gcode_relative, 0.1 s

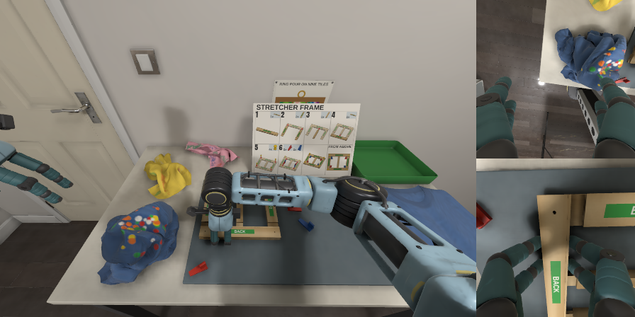R 395 -1 825, 0 0 -100, 99 -16 0, 28, tips 18 -22 130, 19 21 130, -19 22 130, -19 -22 130. L 399 373 1082, 0 0 -100, 0 -100 0, 112, tips 19 66 131, 19 -66 131, -19 -66 131, -19 66 131. Base. Camera 136 -10 1356, 74 -11 -66, -14 -99 0

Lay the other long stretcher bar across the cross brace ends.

T1 G91 G1 X3.6 Y-0.8 Z-0.1 A0.0 B0.0 C0.0 S13.0
